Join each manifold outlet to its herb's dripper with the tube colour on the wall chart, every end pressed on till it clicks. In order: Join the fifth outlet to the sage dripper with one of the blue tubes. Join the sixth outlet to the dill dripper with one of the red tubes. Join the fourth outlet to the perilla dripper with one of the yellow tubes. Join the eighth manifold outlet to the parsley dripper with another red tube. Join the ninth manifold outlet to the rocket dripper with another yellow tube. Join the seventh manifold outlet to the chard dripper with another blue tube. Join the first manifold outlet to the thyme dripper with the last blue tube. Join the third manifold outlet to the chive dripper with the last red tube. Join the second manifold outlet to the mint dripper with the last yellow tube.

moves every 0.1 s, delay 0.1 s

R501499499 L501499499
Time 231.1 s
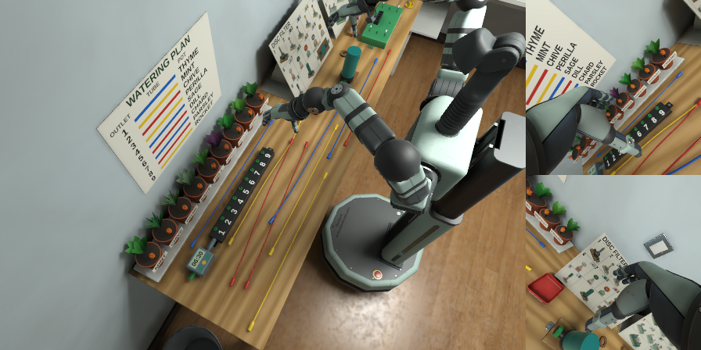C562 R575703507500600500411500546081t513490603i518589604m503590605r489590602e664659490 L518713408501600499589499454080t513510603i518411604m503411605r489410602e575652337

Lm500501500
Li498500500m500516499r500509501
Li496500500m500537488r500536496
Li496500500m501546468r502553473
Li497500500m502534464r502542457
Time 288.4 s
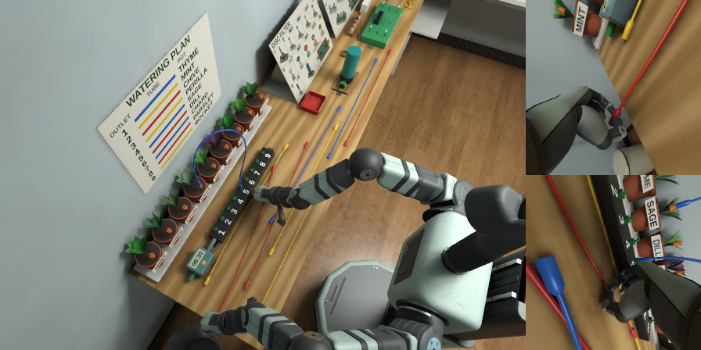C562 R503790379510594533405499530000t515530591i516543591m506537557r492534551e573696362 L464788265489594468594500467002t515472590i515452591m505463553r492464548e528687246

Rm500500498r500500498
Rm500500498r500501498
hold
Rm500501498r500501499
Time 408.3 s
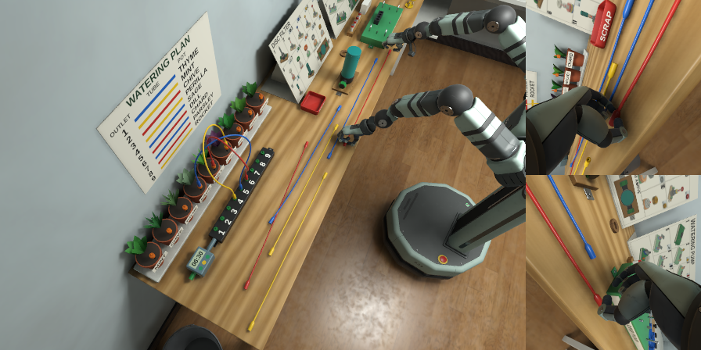C562 R655779572516594530411500546011t515523590i514556591m506536562r491534555e710691504 L588790441484594470589500454004t515473591i515449591m505463562r492466555e644689411

Lt500502500i499500500
Lt500499498i500502498m500500499
Lt501494497i501505497m500500497r500500497
Lt501492496i501508496
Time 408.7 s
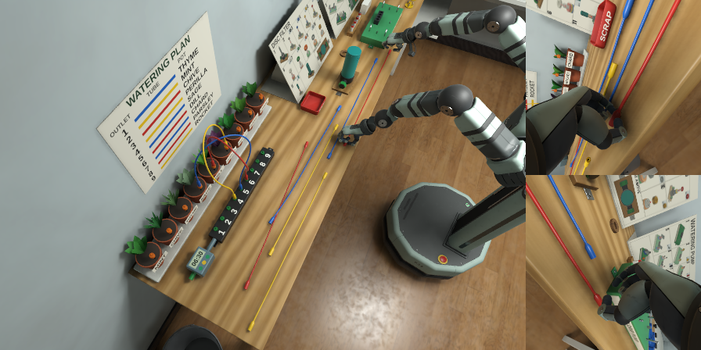C562 R655779572516594530411500546011t515523590i514556591m506536562r491534555e710691504 L588790441484594470589500454003t514473590i515451591m505463562r492466555e644689411

Lm500500497
Lt501492497i502508497m500500497r500500498
Lr500500498
L501499499i502509496m500500497r500500498
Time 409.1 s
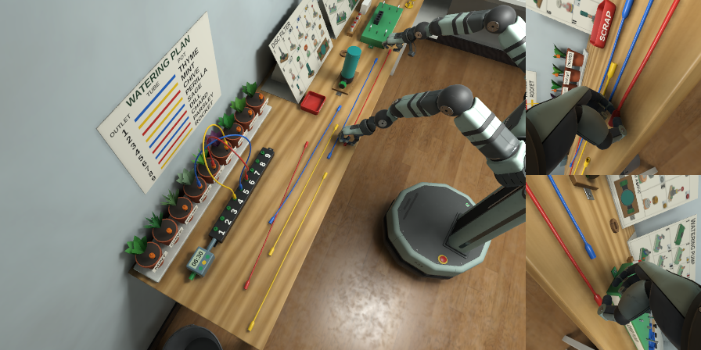C562 R655779572516594530411500546011t515523590i514556591m506536562r491534555e710691504 L588790441484594470589500454001t515472589i516452591m505463558r492466552e644689411

L501496498t501492497r500500498
L500493497
L497492492t501493497i499507496m500500498r500499498
L494494488t501496499i498505498r500499498
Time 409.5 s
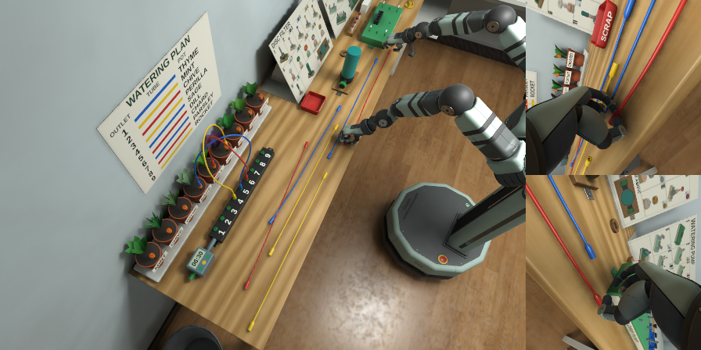C562 R655780572516594530411500546011t515523590i514556591m506536562r491534555e710691504 L588789441484594470589500454001t515471590i518453591m505463555r492466550e644688410

L493497486t501497499i499504498m500499498
L495499488r500499499
L498499493
hold
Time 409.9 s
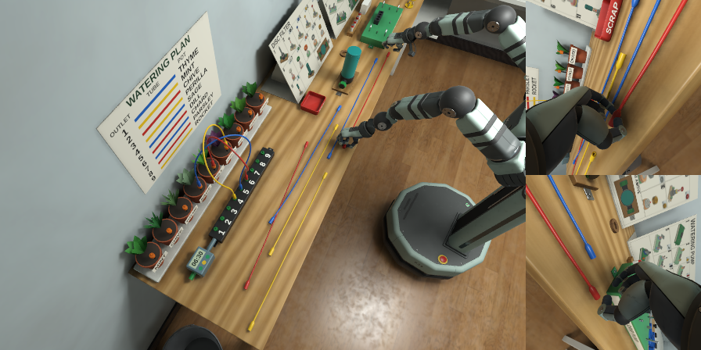C562 R655779572516594530411500546011t515523590i514556591m506536562r491534555e710691504 L585788436484594470589500454002t515472590i516453592m505462553r492465548e643686407

hold
hold
R501505499
R500510499
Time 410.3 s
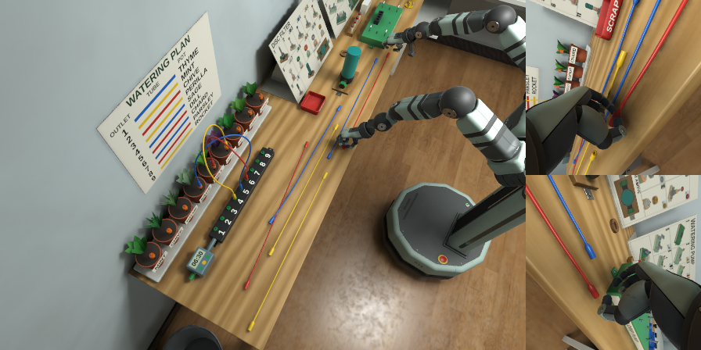C562 R655780572516594530411500546011t515523590i514556591m506536562r491534555e710691504 L585788436484594470589500454002t515472590i516453592m505462553r492464547e643686407

R500514499500499501500
R500514499
R501514499
R500511499
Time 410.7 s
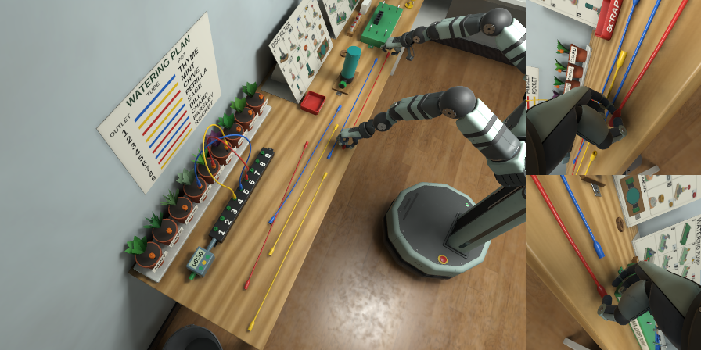C562 R655786572515594530411500545011t515523590i514556591m506536562r491534555e709694506 L585788436484594470589500454002t515472590i516453592m505462553r492464547e643686407

R501509499
R501507499t499502500i500499500
R501505499t500505500i501495500
hold
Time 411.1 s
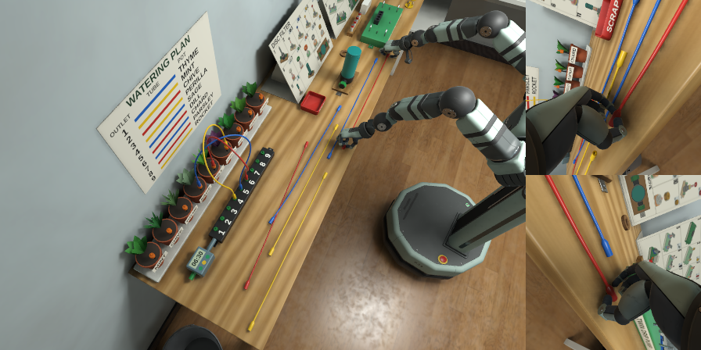C562 R655790572515594530411499545010t514524590i514555591m506536562r491534555e708697507 L585788436484594470589500454002t515472590i516453592m505462553r492464547e643686407

R501501499t500503500i500495500
Ri500495500
Rt500501500
Rt500498500i500500501
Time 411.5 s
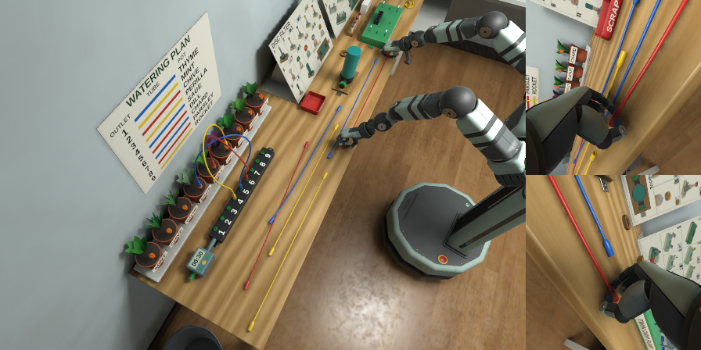C562 R655790571514594530411499545003t515527591i515549591m506536562r491534555e708698507 L585788436484594470589500454002t515472590i516453592m505462553r492464547e643686407

Rt500501499i500498499r500500499
Rt501506497i501494497m500500498r500500497
Rt501508496i502492495m500500497
Rr500500498
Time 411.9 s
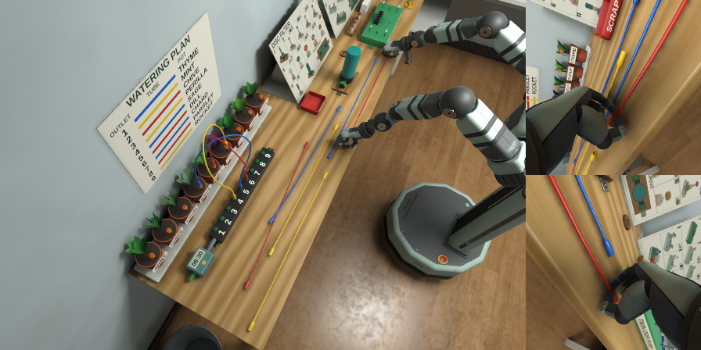C562 R655790571515594530411499545002t515528590i515548591m506536561r491534553e708698507 L585788436484594470589500454002t515472590i516453592m505462553r492464547e643686407

Rt500506498i501494497m500500497r500500498
Rt500503500i500496499r500500498
R501498499m500500497r500500498
R501493500t500503499r500500498 L500494499
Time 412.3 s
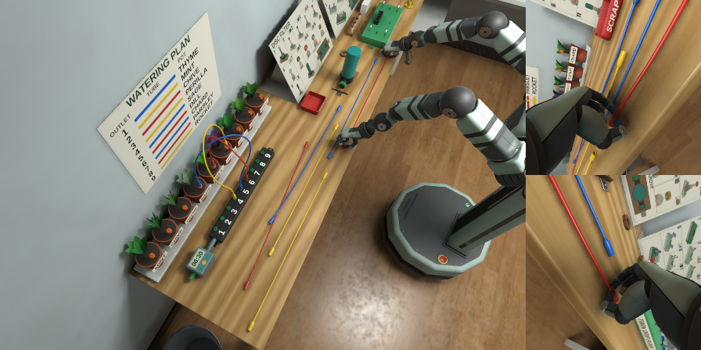C562 R655790571515594530411499545002t515528590i516548591m506536557r491534551e708698507 L585788436484594470589500454002t515472590i516453592m505462553r492464547e643686407

R500487500m500500497r500501498 L501488499501500501500
R501483499 L501485499502500501500
R501481498500500501500 L501486499504500500500
R501482498498500504500m500501499r500501499 L501486499508500500500
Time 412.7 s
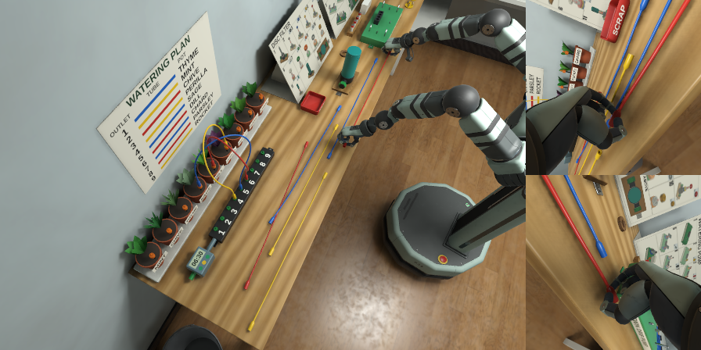C562 R655785572515594530411499545002t515528590i515548591m506536554r491535549e708695506 L585783436484594471589502454002t515472590i516453592m505462553r492464547e644683405

R501483499495500507500 L501485498511499500500
R502482499493501510500 L501482498514499500500
R502479499491502513500 L501480498516499500500
R503478498490502515500 L502479498517499500500
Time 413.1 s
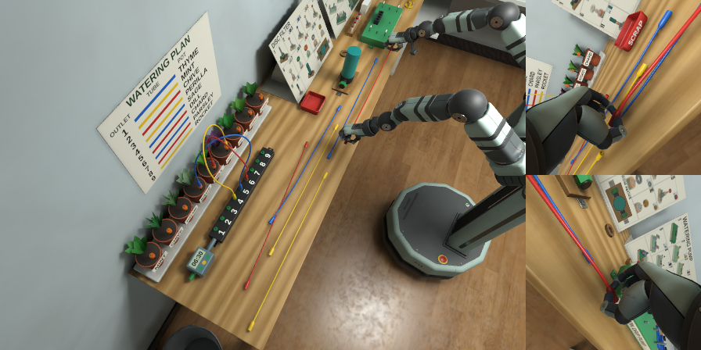C562 R655778571504597523411493546002t515528590i515548591m506537553r491536548e714690508 L585777436484598487589509456002t515472590i516453592m505462553r492464547e644678397

R503477497489502516500 L502480498517498500500
R502477495489503516500 L502480498517498500500
R502477495489504515500 L502480498517497500500
R503477493489505515500 L502479499517497500500
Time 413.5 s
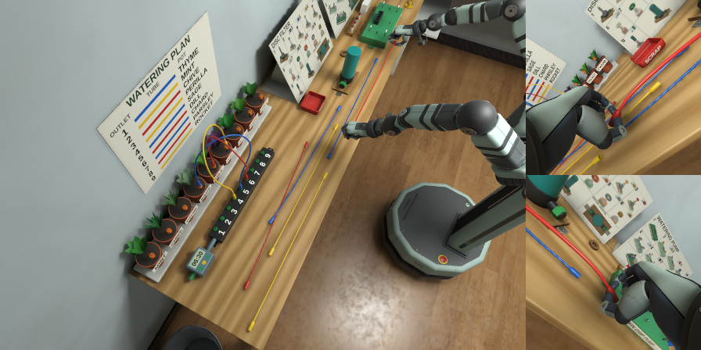C562 R655769569483598508417481552002t515528590i515548591m506537553r491536548e725685513 L586769436484598511590519462002t515472590i516453592m505462553r492464547e643674383

R503477493489505515500 L502480499517496499500t500497500i500505497m500500501
R503478493489505515500 L503480499517496499500
R503479492489505515500 L503480499517497499500e497504471
R503479489489506515500 L504481500517496499500e497506472
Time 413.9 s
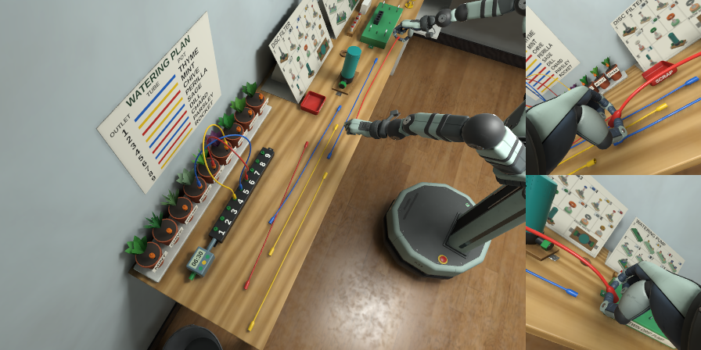C562 R655760566462592495426473561002t515528590i515548591m506537553r491536548e735682517 L587760437483593534592527473003t515473591i515453591m505462554r492464547e643673371

R503480486489507514500 L505482500517495498500e499505477
R503482483488508513500 L506483502517495498500
R503482481488508512500 L507483502516495497500
R503483481489509512500 L507483503516495497500
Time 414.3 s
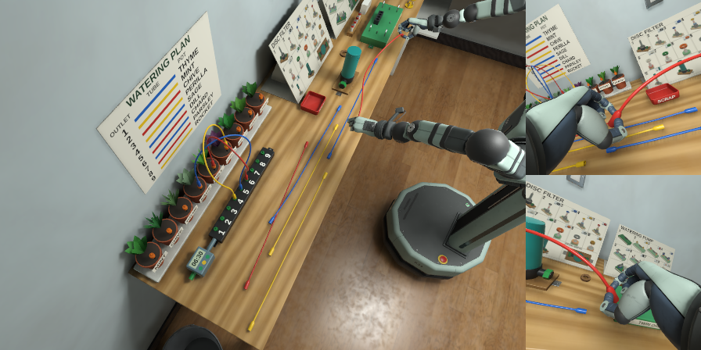C562 R655752560444581485439471573002t515528590i515548591m506537553r491536548e745680518 L588753439482582554595529486003t515473591i515453591m505462554r492464547e643675361

R503483481489509513500 L507483503516494497500
R503483480488509513500 L508484503516494497500
R502483479488509512500 L508484503516495496500
R501484476489509511500 L509483504516495496500
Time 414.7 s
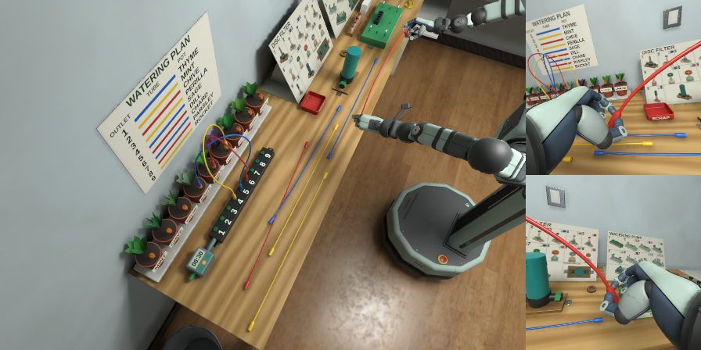C562 R656744552428567481454474585002t515528590i515548591m506537553r491536548e753678518 L591745441481569570596526500003t515473591i515453591m505462554r492464547e643676355

R500484471489509511500 L510483505516494496500
R497484461489510511500 L517484511515494495500t501496498i501504498
R494485453488511510500 L524483517515495494500
R493486449489511509500 L529483520514495493500
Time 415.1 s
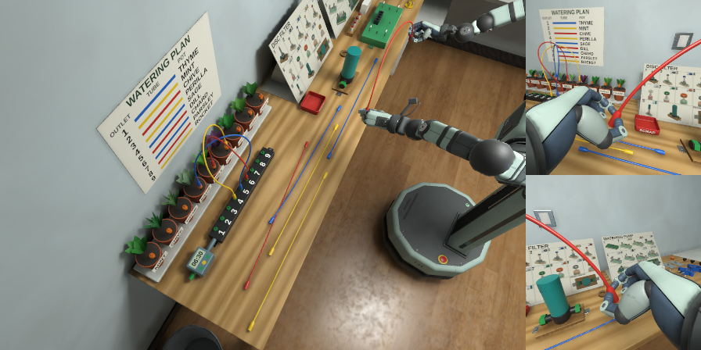C562 R654737539416551483471483594002t515528590i515548591m506537553r491536548e756674515 L597738445479553582597518514003t515473591i516453591m505462554r492464547e644676354

R493486449489510508500 L530484520514495493500
R494488453490509507500 L527486519513496494500
R495489460491509507500t501505498i501495497r500500499 L522488516511496495500
R496491470493507505500t501506498i501494497 L517491512508497496500
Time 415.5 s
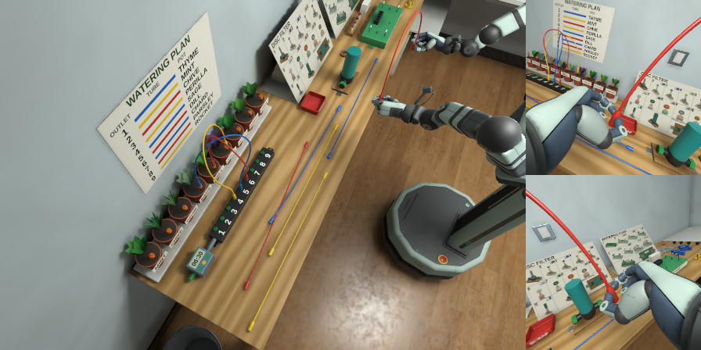C562 R651732519409539489485495599002t515528590i515548591m506537553r491536548e747665504 L608732453477539589597506522003t515473591i516453591m505462554r492464547e648669366

R497493479495505504500t501505498i501495497m500501499 L512493508506498497500
R499497489t501504499i501496498 L507496504503499498500
Rt501503499
Rt500503499
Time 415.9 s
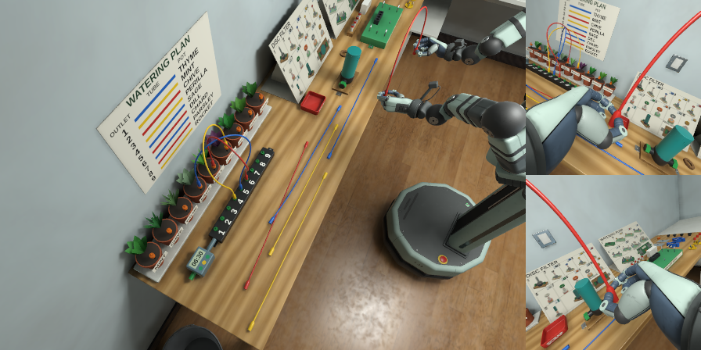C562 R650729511406534492491500600003t515528590i516548591m506538553r491536547e738660492 L612729456476534591597500525003t515473591i516453591m505462554r492464547e651665374

Rm500499501 L501499500
hold
hold
B502502502
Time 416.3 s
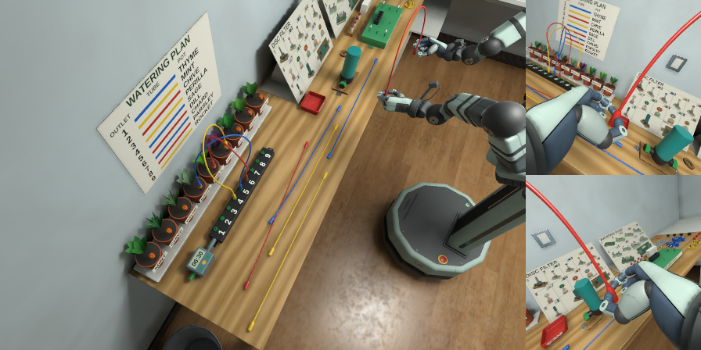C562 R650729511406534492491500600002t515528590i516548591m506537553r491536547e738660492 L612729457476534591597500525003t515473591i516453591m505462554r492464547e652665374

B509507510
B519514520
B529522531
B537529539
